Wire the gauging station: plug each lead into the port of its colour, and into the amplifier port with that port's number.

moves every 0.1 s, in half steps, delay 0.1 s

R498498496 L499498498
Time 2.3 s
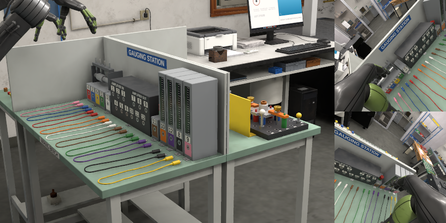C519 R419571691499600500596501527096t515488623i521606624m504606625r487607622l472604602e402542609 L372591780500600499404500473096t515512623i521394624m504394625r487393622l472396602e281576767

Lm500502500
Li498500500m500519499r500511501l500502501
Li496500500m500544485r500542494l502524507
Li495500500m501554462r502563467l506554496
L500496496m502540457r503549448l507560468
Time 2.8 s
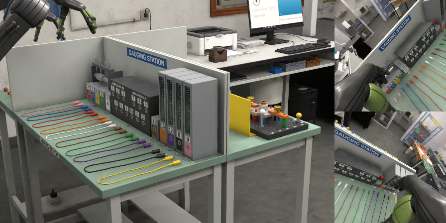C519 R419571690499600500596501527096t515488623i521606624m504606625r487607622l472604602e402542609 L372591780501600499404500473085t515512623i518395624m504429616r487425619l473412608e281576767

Li498500500m502516470l505537455
Lm501504488r501503481l501510466
Lm500501494l500500486
Lt500499500i500501500m500500496r500500495l500499494
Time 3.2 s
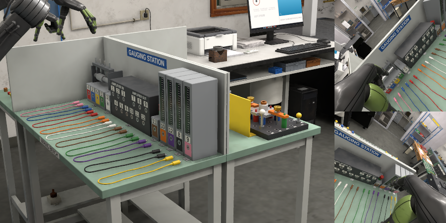C519 R419571690499600500596501527096t515488623i521606624m504606625r487607622l472604602e402542609 L372591780501600499404500473072t515512623i515395624m506456578r490460571l478462564e281576767

R497498481 L503498501t500488501i500511501m500500497
R493498456 L508498502t500485501i500513501
R489498429 L507498501t500487499i500515495
R485498408 L504498498t500489493i500514487
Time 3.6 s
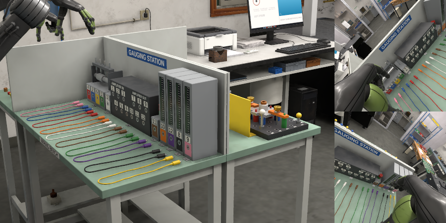C519 R417571685499600500596501527096t515488623i521606624m504606625r487607622l472604602e403542605 L373591781501600499404500473053t515499624i515407625m506456575r490460566l479461560e282576768

R480498395 L501496497t501487484i501513484
R479496393e497502409 Lt501490485i501510489
R479496398e492504409 Lt501490489i501510495
R479498398e490512410 Lt501490496i501509499
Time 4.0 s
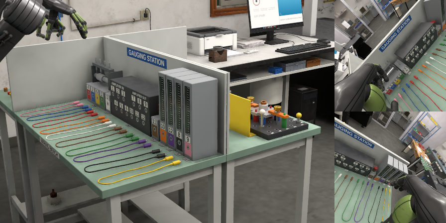C519 R414571663499600501596500527096t515488623i521606624m504606625r487607622l472604602e405543586 L374591781500600499404500473029t517484609i516425608m506457575r490460566l479461560e283576768

R481498397e477510406 Lt501488499
R484498398e464510403 Lt501491500i501505500
R481498397e467518409 Lt499500500i500503499m500500499
R480498399e474530417 Lt500496497i502511495m500500497r500499498l500499498
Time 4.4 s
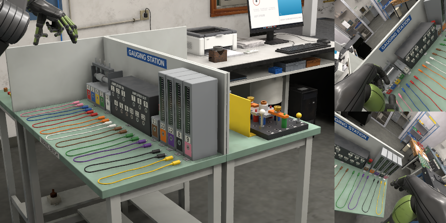C519 R409571641499600501596500527096t515488623i521606624m504606625r487607622l472604602e400545564 L374591781501600499404500473012t518472607i518433608m506457575r490460566l479461560e283576768

R486498414e478530433 Lt500500499i500502500m500499500r500499500l501500500
R492500438 Lt501498500m500500501
R495498466 Lt500496499i500503500m500500501r499500500l501500500
R499498485 Lt501487495i502512494m500500497r500500497l500500497
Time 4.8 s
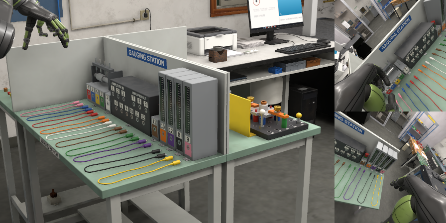C519 R406571625499600501596500527096t515488623i521606624m504606625r487607622l472604602e395551549 L374591780501600499404500473010t518471606i518437607m506456574r490459566l479461560e283576768

Lt500500501i500498501m500500501r500501500l499500500
Lm500500501r500500501l500500501
Lm500500502
hold
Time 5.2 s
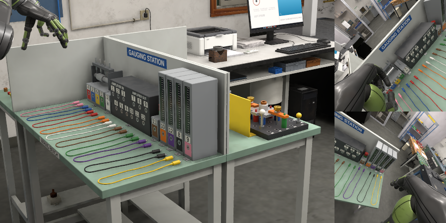C519 R406571624499600500596501527096t515488623i521606624m504606625r487607622l472604602e394552548 L374591781501600499404500473007t518468606i518437608m506456574r490460566l479461559e283576768

hold
R503498496 L502496495t500501500
hold
hold
hold
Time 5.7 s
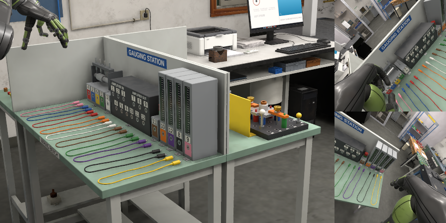C519 R406571624499600500596501527096t515488623i521606624m504606625r487607622l472604602e394552548 L374591780501600499404500473009t518470606i518436608m506456574r490460566l479461559e283576768

B501496504
B505485514
B510471528
B515459541
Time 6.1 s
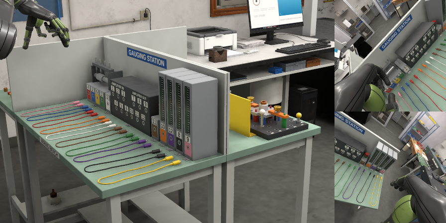C519 R408570625500600500596500530096t515488623i521606624m504606625r487607622l472604602e397552547 L371591780501600499405501470009t518470606i518436608m506456574r490460566l479461559e282576765

B518450549
B520445554
B520445554
B519450549
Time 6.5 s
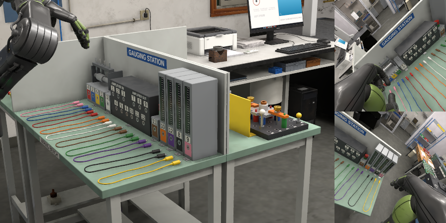C519 R425571616499600501590501543096t515488623i521606624m504606625r487607622l472604602e423553540 L366590764501600500410500456009t518470606i518436608m506456574r490460566l479461559e279576741

B515458541
B511470530
B506484517
hold
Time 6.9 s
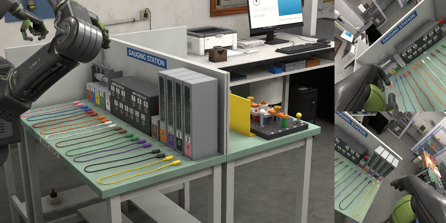C519 R439571614498600501585501553096t515488623i521606624m504606625r487607622l472604602e447552539 L364590755500600500416500447009t518470606i518436608m506456574r490460566l479461559e279576719

hold
hold
L500496496
hold
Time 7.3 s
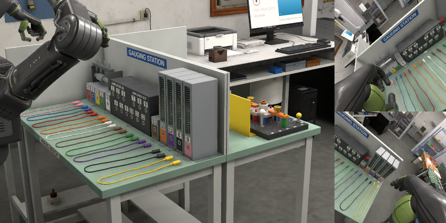C519 R437570616499600500584501553096t515488623i521606624m504606625r487607622l472604602e449552539 L361591757501600499416500446009t518470606i518436608m506456574r490460566l479461559e279576718

hold
hold
hold
hold
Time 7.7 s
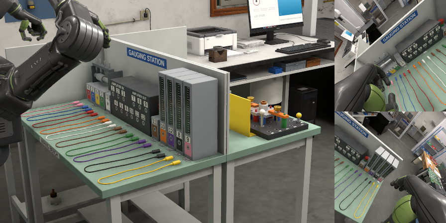C519 R438571615499600500585501553096t515488623i521606624m504606625r487607622l472604602e449552539 L362591755501600500416500446009t518470606i518436608m506456574r490460566l479461559e279576718

hold
hold
L506500499502502499500
L512504505506504499500
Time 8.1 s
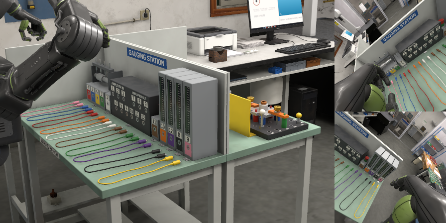C519 R438571616499600500585501553096t515488623i521606624m504606625r487607622l472604602e449552539 L362591756501600500416501446009t518470606i518436608m506456574r490460566l479461559e279576718

L520510512510508497500
L527516517514510497500e508524516
L537520519520514494500e512528518
L547520520524518494500e513532520
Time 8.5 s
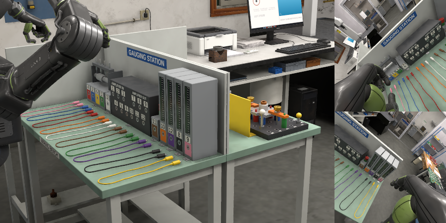C519 R438571616499600500585501553096t515488623i521606624m504606625r487607622l472604602e449552539 L367594759504600508413507452009t518470606i518436608m506456574r490460566l479461559e280579720

L556520520528522492500e519534524
L570520517534526491500e527540529
L584518512540530490500e532540530
L598512502546534489500e539540531
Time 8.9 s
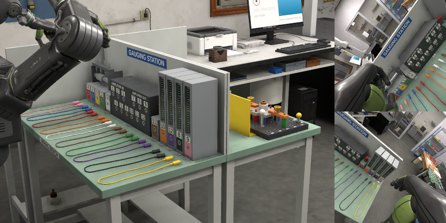C519 R438571616499600500585501553096t515488623i521606624m504606625r487607622l472604602e449552539 L380598765513595528407521471009t518470606i518436608m506456574r490460566l479461559e284587725

L612504488552540486500
L622494469557546483500e554544533
Re502498499 L628480452564548479500e559536530
L623472446562542476500e558526528
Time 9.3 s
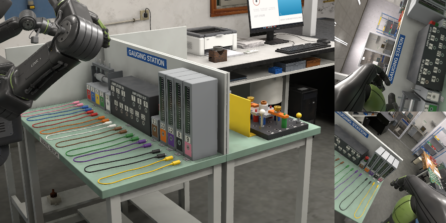C519 R438571616499600500585501553096t515488623i521606624m504606625r487607622l472604602e449552539 L402599763532579552406534506009t518470606i518436608m506456574r490460566l479461559e295596733

L608466451556534473500e553520522
L593468457548528472500e548516517
L583472456547528473500e546512514
L579478444547530473500e550510512
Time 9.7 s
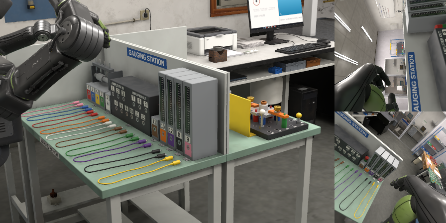C519 R438571616499600500585501553096t515488623i521606624m504606625r487607622l472604602e449552539 L429590753562540567422540548009t518470606i518436608m506456574r490460566l479461559e308601738

L577482423548536475500e551510511
L570490401549542478500e549504510
L564502382554548482500e550502509
L554520367556554486500
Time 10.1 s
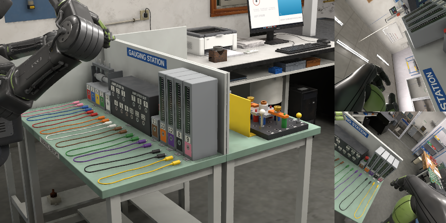C519 R438571616499600500585501553096t515488623i521606624m504606625r487607622l472604602e449552539 L446587735584505554447528580009t518470606i518436608m506456574r490460566l479461559e319603740

L540538354558558489500e555496505
L524558349561560495500e558490503
L507582349562564501500e557488501
L490600358564566504500e558486498
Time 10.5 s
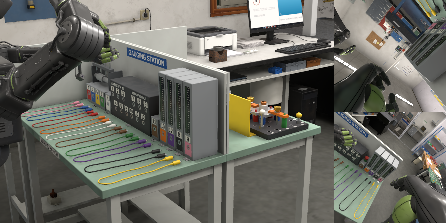C519 R439571616499600500585501553096t515488623i521606624m504606625r487607622l472604602e449552539 L454596702598484511487490599009t518470606i518436608m506456574r490460566l479461559e331602741

L474606371566568508500e557480497
L462604382571570510500e565470495
L453594400574570508500e571464489
L451588426577568509500e571458485
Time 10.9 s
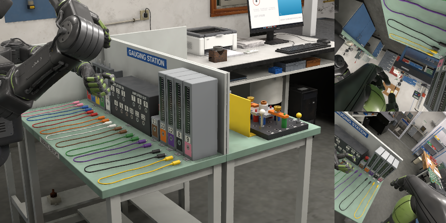C519 R439571616499600500585501553096t515488623i521606624m504606625r487607622l472604602e449552539 L448620672590497456535444575009t518470606i518436608m506456574r490460566l479461559e343598740

L454582461580562509500e568446479
L456584494584556509500e563448478
L466572525584548509500e558448473
L475558550584542512500e556448470
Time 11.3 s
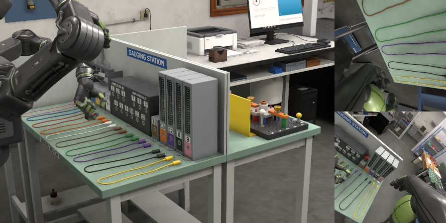C519 R439570615499600500584501553096t515488623i521606624m504606625r487607622l472604602e449552539 L437639665562538431559420510009t518470606i518436608m506456574r490460566l479461559e357589737

L484546568584534512500e549454469
L492528579582528508500
L499514582576520507500
L503498582571514505500e535462468
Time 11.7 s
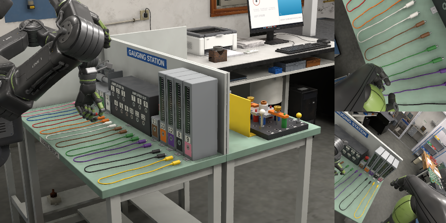C519 R439571615499600500585501553096t515488623i521606624m504606625r487607622l472604602e449552539 L434650679544574450560434455009t518470606i518436608m506456574r490460566l479461559e368578730

L508484578568512504500e531468470
L511474571564510500500e530470468
L512468564558506498500e525472471
L511464555548504497500e520476473
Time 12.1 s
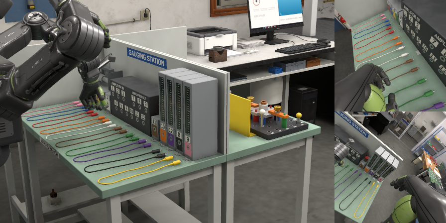C519 R439571615499600500585501553096t515488623i521606624m504606625r487607622l472604602e449552539 L436648699539592493555471421009t518470606i518436608m506456574r490460566l479461559e375570723

L511464546541502496500e515482478
L508468536534500495500e514488484
L506474528528500497500e511492487
L504478520521500498500
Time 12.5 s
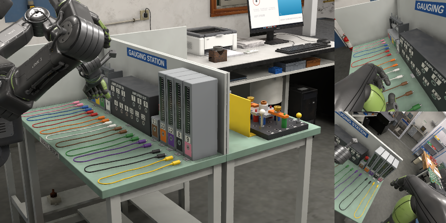C519 R439571615499600500584501553096t515488623i521606624m504606625r487607622l472604602e449552539 L439641710541589519553494416009t518470606i518436608m506456574r490460566l479461559e378566719

L502486512512500498500
hold
L498496501502500499500
hold
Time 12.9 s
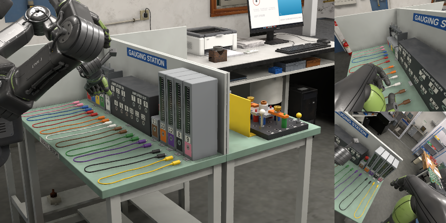C519 R439571615499600500585501553096t515488623i521606624m504606625r487607622l472604602e449552539 L440639712542587526553500415009t518470606i518436608m506456574r490460566l479461559e379565717

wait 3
L496500500
L494500501
hold
hold
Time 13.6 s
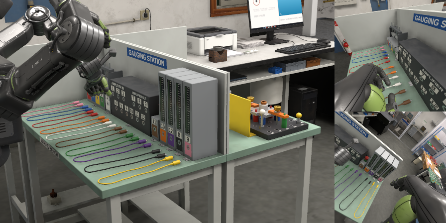C519 R439571615499600500585501553096t515488623i521606624m504606625r487607622l472604602e449552539 L439639713542587527553500415009t518470606i518436608m506456574r490460566l479461559e379565717

hold
L502520504
L506544506498502501500
L509568509
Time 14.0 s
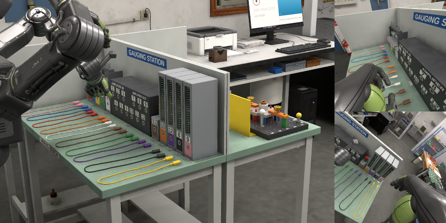C519 R439571615499600500585501553096t515488623i521606624m504606625r487607622l472604602e449552539 L440642713542587526553500415009t518470606i518436608m506456574r490460566l479461559e379566717

L513580511499502503500
L513584511499502503500
L513578511498502501500
L511562508498502501500e516552500
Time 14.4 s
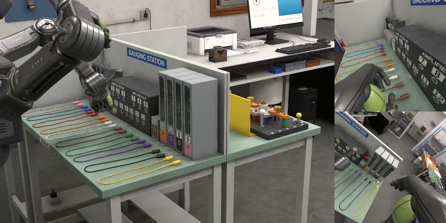C519 R439571615499600500585501553096t515488623i521606624m504606625r487607622l472604602e449552539 L443659715541588525552500414009t518470606i518436608m506456574r490460566l479461559e385576717

L506542506e505550509
L501522502
hold
hold
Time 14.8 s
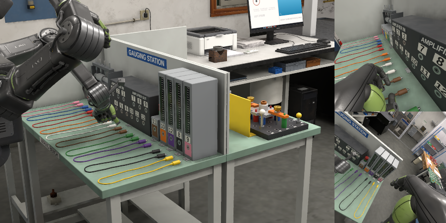C519 R439571615499600500585501553096t515488623i521606624m504606625r487607622l472604602e449552539 L444668716540588524551500414009t518470606i518436608m506456574r490460566l479461559e387586718

hold
hold
L507518510
L515536519
L520546521498500501500
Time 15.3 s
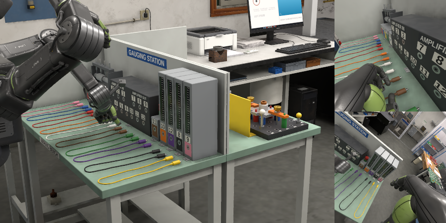C519 R439571615499600500585501553096t515488623i521606624m504606625r487607622l472604602e449552539 L446670717540588524551500414009t518470606i518436608m506456574r490460566l479461559e387587718

L522542520
L516536512
L507528505e505534497
L503524501e500534500
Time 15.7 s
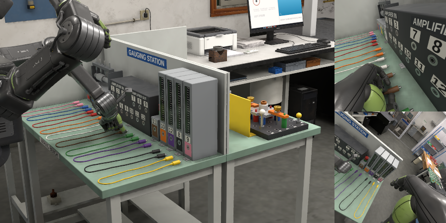C519 R439571615499600500585501553096t515488623i521606624m504606625r487607622l472604602e449552539 L450679721540589524552500414009t518470606i518436608m506456574r490460566l479461559e389594716

L498522501e500530500
L498512501e500518500
hold
hold
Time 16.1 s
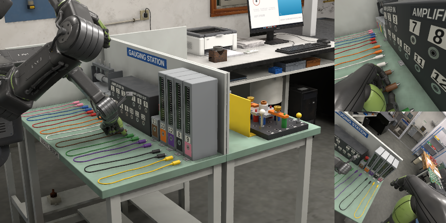C519 R438571615499600500585501553096t515488623i521606624m504606625r487607622l472604602e449552539 L450682721540588524552500414009t518470606i518436608m506456574r490460566l479461559e389599716

Li499500500
L496506502500498500500t499496501i500505500
L495504503
L493500504
